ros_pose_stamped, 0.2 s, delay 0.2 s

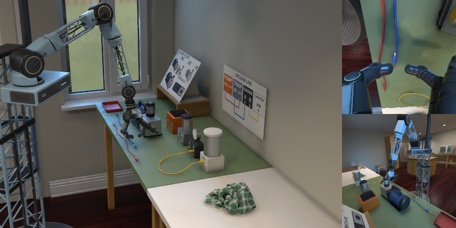R 499 369 59, 18 -11 -98, 78 63 7, 26, tips 0 -26 157, 30 123 159, 0 23 160, -30 124 157. Base. Camera 1467 -2114 1218, -27 89 -36, 96 29 0
pose: {position: {x: 0.4995, y: 0.3693, z: 0.0594}, orientation: {x: 0.432, y: 0.895, z: -0.011, w: 0.107}}
gripper: {position: 0.0257}
thumb: {thumb_x: 0.0000, thumb_y: -0.0256, thumb_z: 0.1574}
index: {index_x: 0.0303, index_y: 0.1227, index_z: 0.1588}
middle: {middle_x: 0.0000, middle_y: 0.0233, middle_z: 0.1597}
ring: {ring_x: -0.0303, ring_y: 0.1242, ring_z: 0.1569}
base: {forward: 0.0000, left: 0.0000, turn_left: 0.000}

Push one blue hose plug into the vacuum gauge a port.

pose: {position: {x: 0.4864, y: 0.3809, z: 0.0298}, orientation: {x: 0.461, y: 0.880, z: -0.021, w: 0.110}}
gripper: {position: 0.0255}
thumb: {thumb_x: 0.0000, thumb_y: -0.0260, thumb_z: 0.1579}
index: {index_x: 0.0303, index_y: 0.1245, index_z: 0.1573}
middle: {middle_x: 0.0000, middle_y: 0.0239, middle_z: 0.1600}
ring: {ring_x: -0.0303, ring_y: 0.1239, ring_z: 0.1571}
